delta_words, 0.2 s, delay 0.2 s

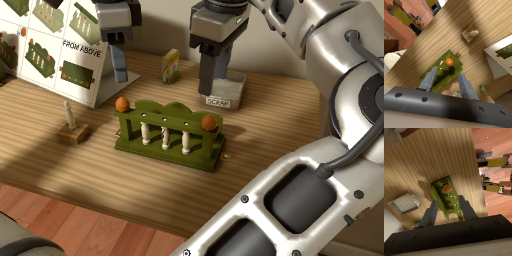R 40 269 461, -7 100 4, -46 1 -89, 50. L -125 280 515, 0 100 0, -28 0 96, 51. Base. Camera 471, 1 63 78, 100 -2 0

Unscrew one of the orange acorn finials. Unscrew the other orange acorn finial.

R right 2 down 10 away 1 tipnear 3 cw 9 tipright 4 L right 0 tipaway 0 B500500500
